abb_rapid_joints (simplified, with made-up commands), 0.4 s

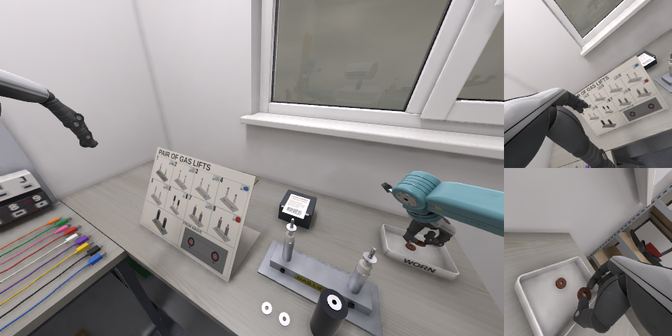R joints 110 38 -110 71 -113 94 -60, 633 -395 70, 0 0 -100, 6 -100 0, 11, tips 18 28 108, 18 62 108, 6 45 63. L joints 156 79 -81 118 104 -109 41, 380 364 398, 0 0 -100, -100 0 0, 96, tips 15 12 123, 21 -106 124, 4 -106 125. Torso joints 172. Base. Head 12 29. Camera 219 19 500, 86 18 -48, 21 -98 0
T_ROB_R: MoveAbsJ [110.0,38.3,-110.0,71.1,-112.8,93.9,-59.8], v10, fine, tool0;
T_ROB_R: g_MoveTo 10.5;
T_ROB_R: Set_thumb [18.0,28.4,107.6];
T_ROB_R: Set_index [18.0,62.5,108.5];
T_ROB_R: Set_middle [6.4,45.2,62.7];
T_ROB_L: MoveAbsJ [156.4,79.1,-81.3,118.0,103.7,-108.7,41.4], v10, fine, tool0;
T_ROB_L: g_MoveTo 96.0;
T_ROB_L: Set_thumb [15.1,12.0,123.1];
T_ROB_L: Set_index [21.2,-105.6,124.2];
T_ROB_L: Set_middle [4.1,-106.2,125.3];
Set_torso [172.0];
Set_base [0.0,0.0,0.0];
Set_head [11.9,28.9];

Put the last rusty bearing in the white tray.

T_ROB_R: MoveAbsJ [106.2,36.4,-110.2,62.5,-112.6,91.6,-59.0], v100, fine, tool0;
T_ROB_R: g_MoveTo 0.0;
T_ROB_R: Set_thumb [17.7,36.4,103.4];
T_ROB_R: Set_index [19.7,52.6,103.6];
T_ROB_R: Set_middle [6.4,45.3,62.6];
Set_base [-0.1,0.0,0.0];
